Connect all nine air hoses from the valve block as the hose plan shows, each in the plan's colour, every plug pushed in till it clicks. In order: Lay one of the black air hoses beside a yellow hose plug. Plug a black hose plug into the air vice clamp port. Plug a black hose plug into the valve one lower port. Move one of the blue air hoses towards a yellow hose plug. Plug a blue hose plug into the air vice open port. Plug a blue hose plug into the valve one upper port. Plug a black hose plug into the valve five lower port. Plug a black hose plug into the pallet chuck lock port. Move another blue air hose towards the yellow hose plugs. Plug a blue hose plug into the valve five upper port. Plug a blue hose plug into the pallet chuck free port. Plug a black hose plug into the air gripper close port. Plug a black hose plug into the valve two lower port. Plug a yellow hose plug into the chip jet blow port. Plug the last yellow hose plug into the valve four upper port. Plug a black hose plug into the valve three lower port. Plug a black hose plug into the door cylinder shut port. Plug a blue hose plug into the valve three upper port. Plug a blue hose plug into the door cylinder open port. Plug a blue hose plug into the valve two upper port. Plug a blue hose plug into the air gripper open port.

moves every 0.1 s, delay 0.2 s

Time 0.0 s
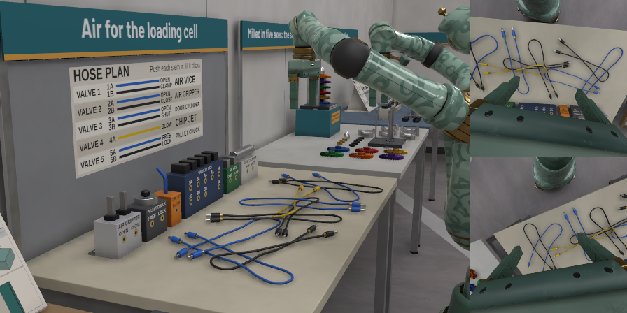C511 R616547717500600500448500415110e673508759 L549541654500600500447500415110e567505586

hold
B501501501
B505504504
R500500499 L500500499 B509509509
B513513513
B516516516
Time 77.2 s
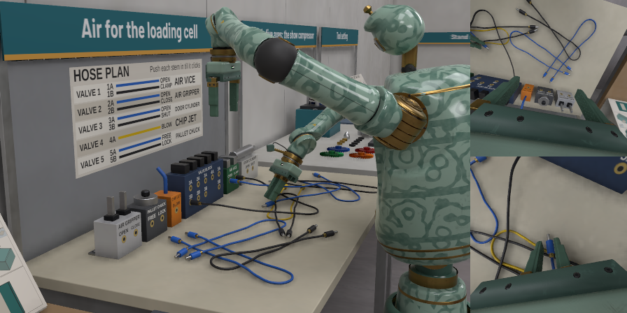C511 R526622700448582474456500590021e607543751 L494541617500600500460500408110e522505552

R501507500
R501507500
hold
hold
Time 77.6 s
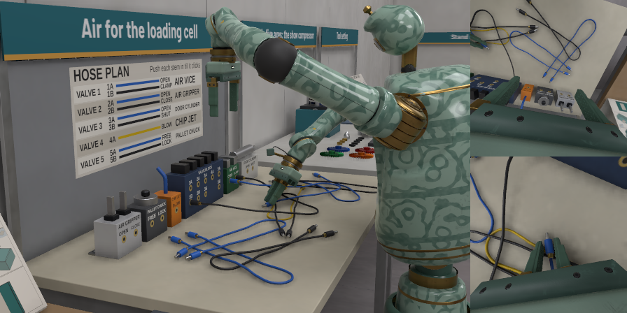C511 R526625700448582474456500590021e607545751 L494541617500600500460500408110e522505552

R500502500
hold
R501501500501501499497
R502499501
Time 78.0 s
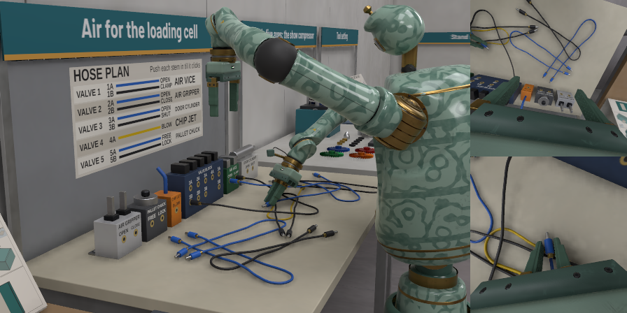C511 R526625700448581474456500590021e607545751 L494541617500600500460500408110e522505552

R504496502500502500500
hold
R502497500
hold
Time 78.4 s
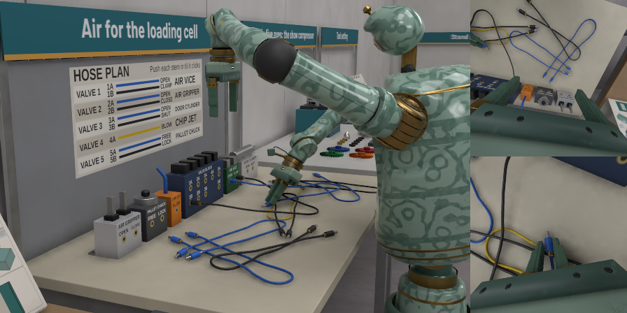C511 R527624701448582476458501591018e608545751 L494541617500600500460500408110e522505552

R500499500501500500496
hold
R500499500500500500497
hold
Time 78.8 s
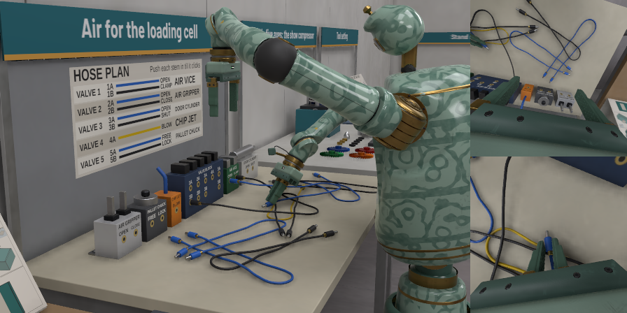C511 R527624701448582476458500591015e608545751 L494541617500600500460500408110e522505552

R500500500
R501502500500500500496
R501503500500500500509
R501504500
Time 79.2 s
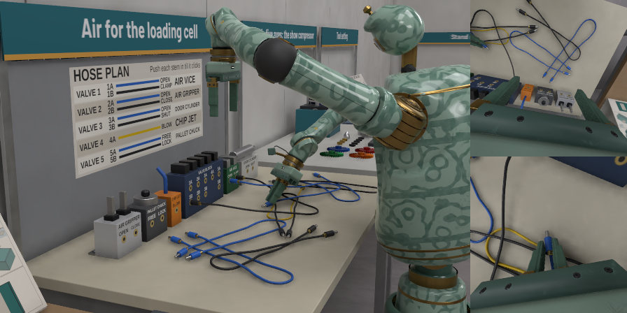C511 R527624701448582476458500591015e608545751 L494541617500600500460500408110e522505552

R501504500
hold
R501503501500501499490
hold
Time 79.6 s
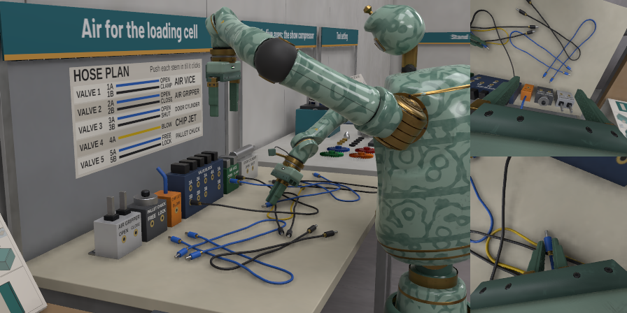C511 R527625700448582476458500591015e608546751 L494541616500600500460500408110e522505552

hold
R500503501501500500500
hold
hold
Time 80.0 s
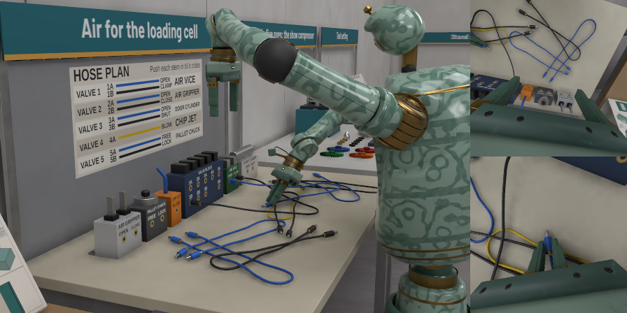C511 R527625700447582476459500591014e608546751 L494541616500600500460500408110e522505552

hold
R498493500500502499500
R496482499500504499500
R492467497501506500500e496482499
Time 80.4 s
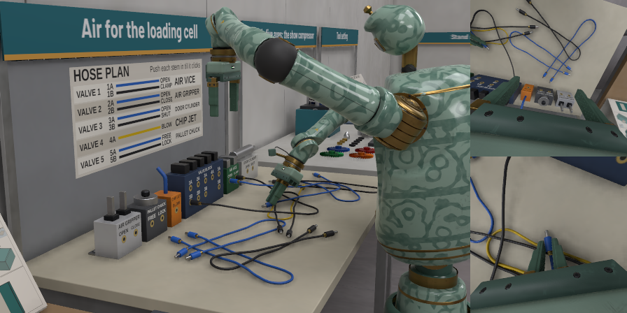C511 R527624700447582476460500592014e608546751 L494541617500600500460500408110e522505552

R490456495501508500500e494476498
R486449492500509500500e491474496
R483451490500511500500e485475492
R475457485500514500500
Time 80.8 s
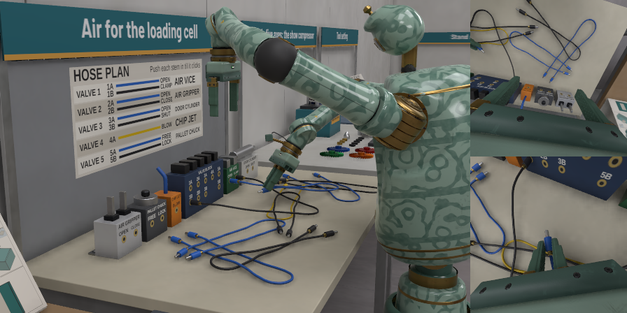C511 R522607698445582483470500595014e606537750 L494541617500600500460500408110e522505552

R467467480500517500500
R461480475500519500500
R458491472501520500500
R457498471501520500500
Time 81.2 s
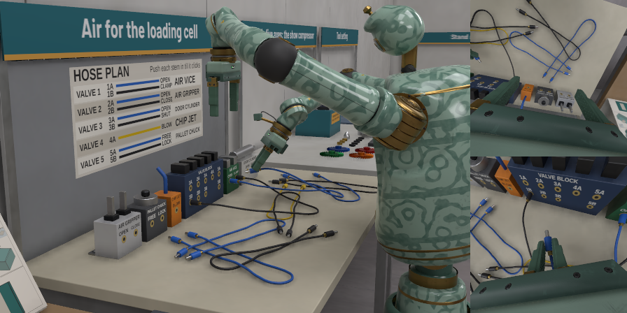C511 R510593690443582496493501600014e592530741 L494541617500600500460500408110e522505552

R457500471500519500500e454498451
R457506472500519501500
R457512475501518501500
R460522483501515501500
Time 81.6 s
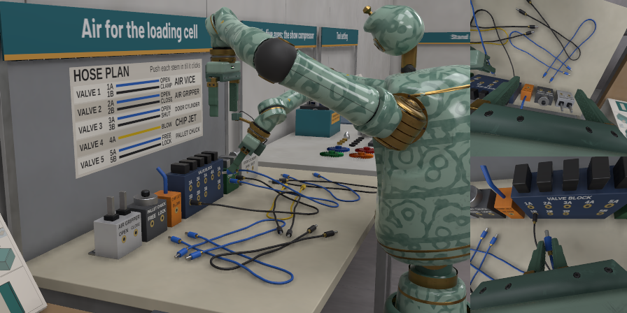C511 R492593678444582512521500598014e572530721 L494541617500600500460500408110e522505552

R466527490500511501500
R475525495500507501500
R484518498501504501500
R492510500501502501500
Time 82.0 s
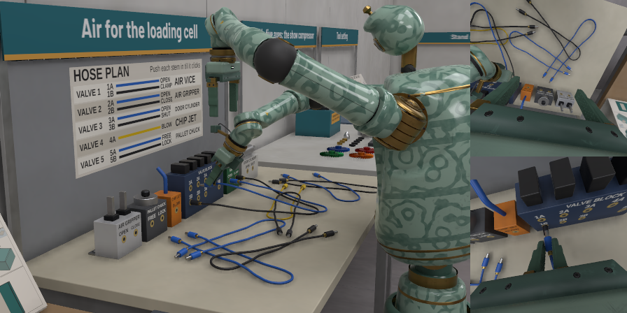C511 R477603672447582522538500592014e563539702 L493541617500600500460500408110e522505552

hold
hold
hold
hold
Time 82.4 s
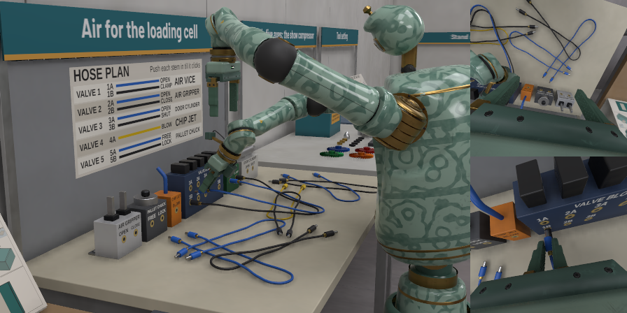C511 R475606671447582523540500592014e562542699 L494541617500600500460500408110e522505552

R500496500500499501500
R500493501500497501500
R498494502
R495497503
R494499502
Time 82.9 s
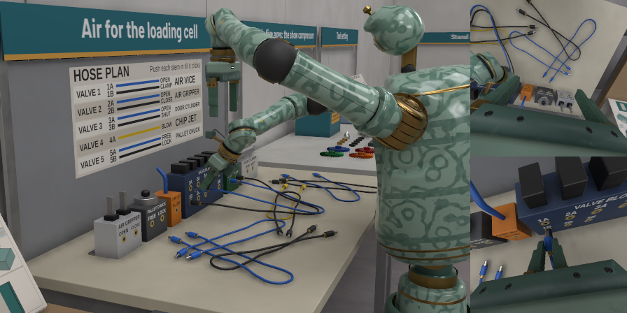C511 R475604672446581522537500593014e562541700 L494541617500600500460500408110e522505552

R494499503
R495499503
R495499502500500501500
R495500502
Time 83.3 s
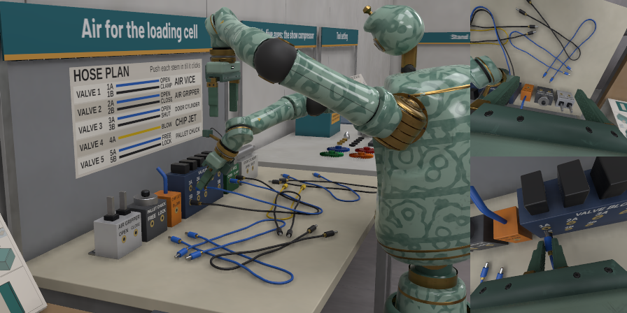C511 R472604673446581522538500593014e562542698 L494541617500600500460500408110e522505552

R495500503
R496501502
hold
hold
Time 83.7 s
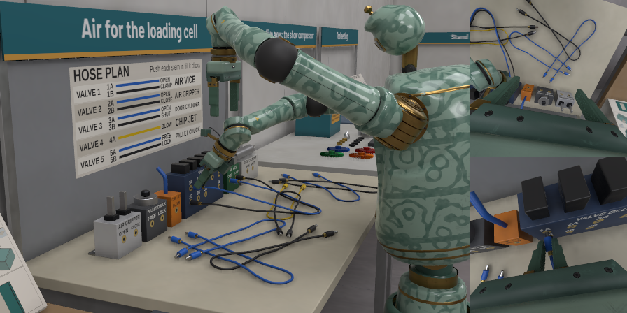C511 R471603673446581522538500593014e562542697 L494541616500600500460500408110e522505552

R495501503
R493501503
R493500504
R492500504
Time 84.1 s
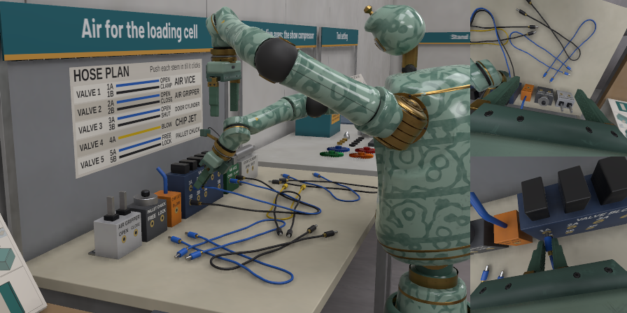C511 R471604673446582522538500593014e562543696 L494541616500600500460500408110e522505552

hold
hold
hold
hold
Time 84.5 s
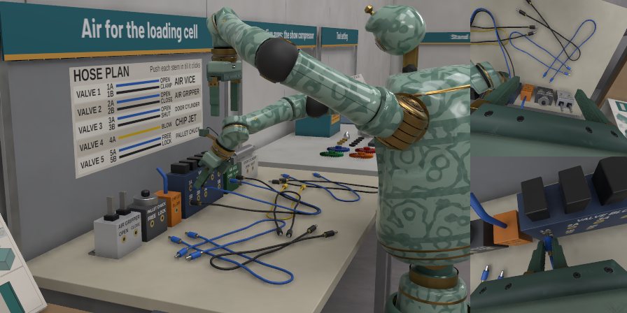C511 R471604673447582521538500593014e561543696 L494540616500600500460500408110e522505552

hold
R489500505501500503500
R487500507502500504500
R485500508
R483500509
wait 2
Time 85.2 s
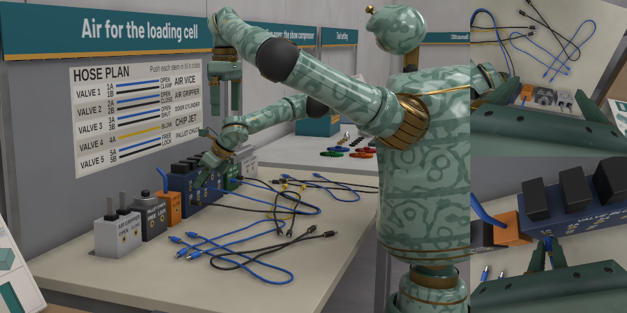C511 R469604674447582522538500592015e561544694 L494540616500600500460500408110e522505552

R491498505501499503500
hold
hold
R497499502500500502500
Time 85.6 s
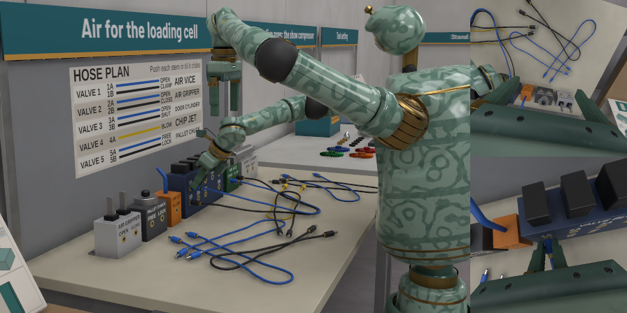C511 R468604674447582522538500593014e561544694 L494540616500600500460500408110e522505552

R501500500500500500510
R502500499500500500508
hold
R501500499500500500500
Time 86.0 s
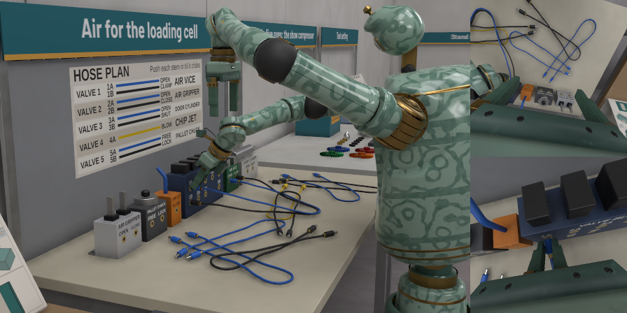C511 R468604674447582522538500593014e561544695 L493541617500600500460500408110e522505552

hold
hold
hold
R502500500
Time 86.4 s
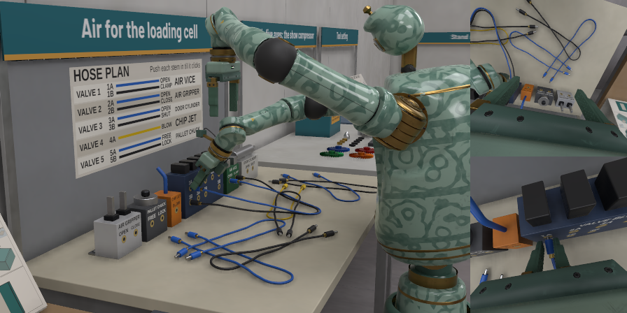C511 R468604674447582522538500593022e561544694 L494541617500600500460500408110e522505552

R502501500
R502502500500501500500
R502502500
hold
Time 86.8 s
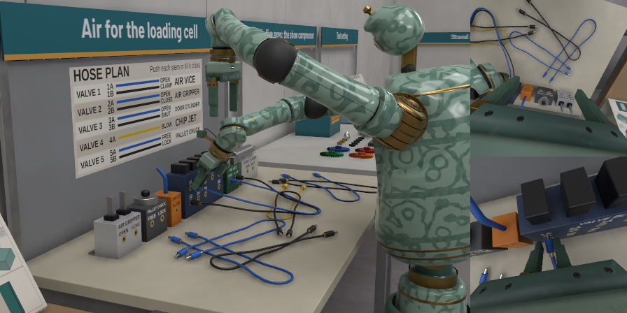C511 R469605674447582522538500592022e561544695 L494541617500600500460500408110e522505552

R501500500
hold
R501500500500500500478
hold
hold
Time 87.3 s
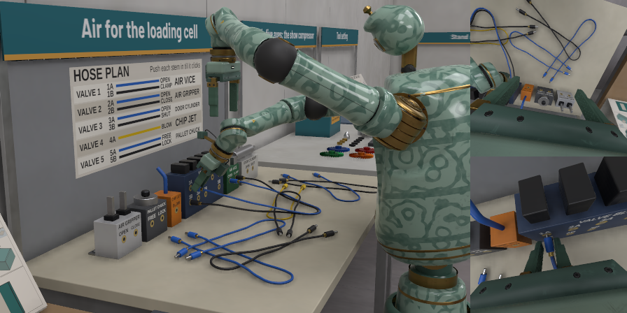C511 R469605674447582522539500592015e561544695 L494541617500600500460500408110e522505552

hold
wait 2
R498498501498501496500
R495498502497502493500
R493498503
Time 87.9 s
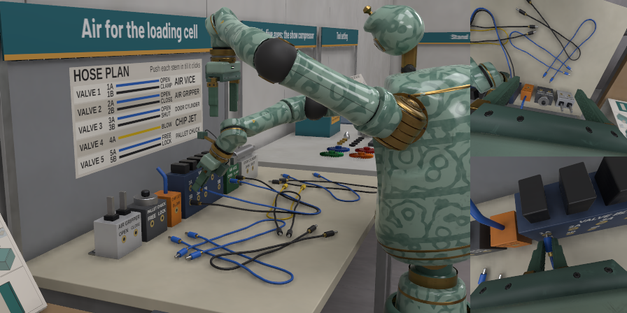C511 R469605674448582522539500592014e561544694 L494541617500600500460500408110e522505552

R490499505500500501500
R489500506
R488500507
hold
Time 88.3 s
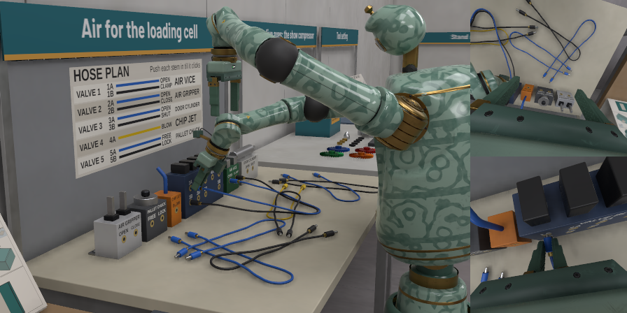C511 R469605674454586520540501592014e560545689 L494540616500600500460500408110e522505552

hold
hold
hold
R494499503
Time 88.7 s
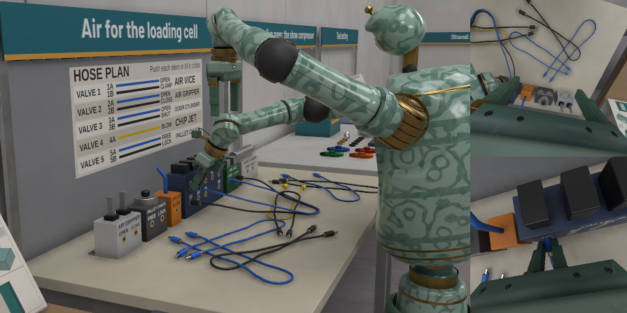C511 R468605674454587520540500592014e560546688 L494540616500600500460500408110e522505552

R497499502501500503514
R498499501
hold
hold
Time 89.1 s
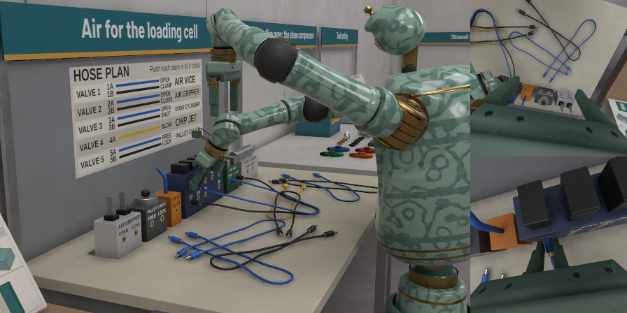C511 R467605675453586520540500592028e560545690 L493541617500600500460500408110e522505552

R500498500
R501493500
R504488498
R511487495500499500500
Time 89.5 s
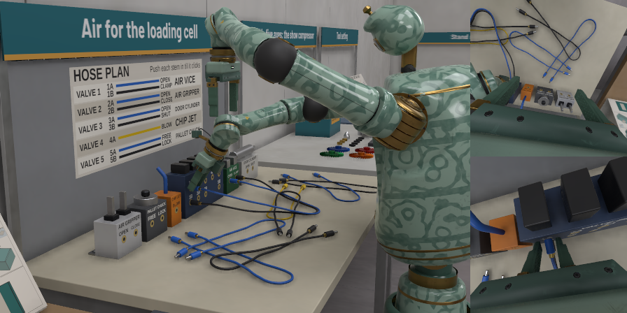C511 R467604675452585520540500592028e560545690 L493541617500600500460500408110e522505552

R520489491501497500500
R532487486501494500500
R542485481500490500500
R543486481499481500500
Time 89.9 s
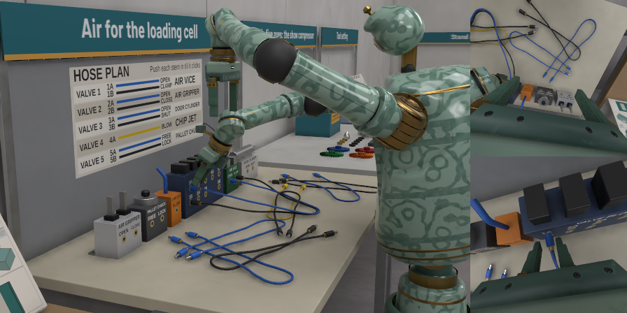C511 R473600672451585520537500593028e562538700 L494541617500600500460500408110e522505552

R538490482500474500500
R531494484500470500500
R526496486500469500500
R523497487499469500500
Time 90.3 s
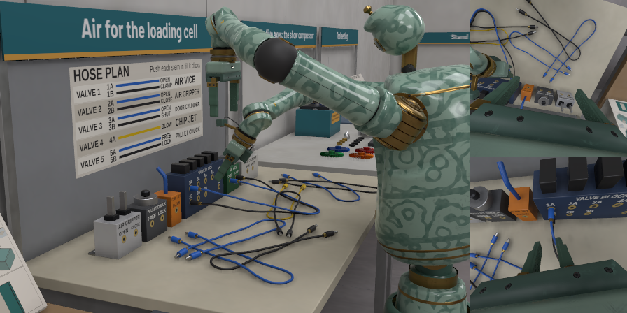C511 R490595665446584505509500600028e569532715 L494541617500600500460500408110e522505552

R522498488499469500500
R521499489499469501500
R520499490499469501500
R519499490499469500500
